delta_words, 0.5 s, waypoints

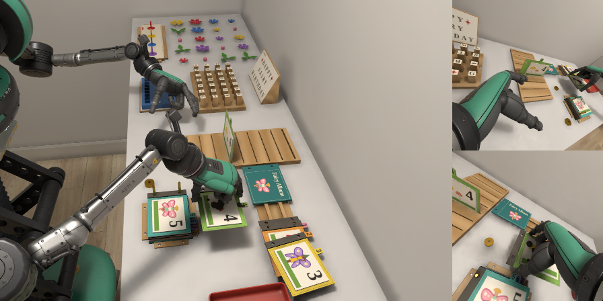R -7 649 659, -4 98 17, 99 1 16, 60, tips 14 -4 125, 15 96 125, 6 45 62, -10 43 56, -22 41 51. L -134 632 973, 7 48 -87, -98 -12 -14, 96, tips 15 12 123, 24 -106 124, 6 -106 125, -10 -41 66, -22 -40 59. Base. Camera 719, 1 62 78, 100 -2 0

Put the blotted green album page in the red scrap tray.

R right 96 down 14 near 21 tipnear 5 tipright 1 close 15t502544497i503456497m500499501r500500500l501499501 L right 0t500500500i500500500m500500500r500500500l500500500 B500500500
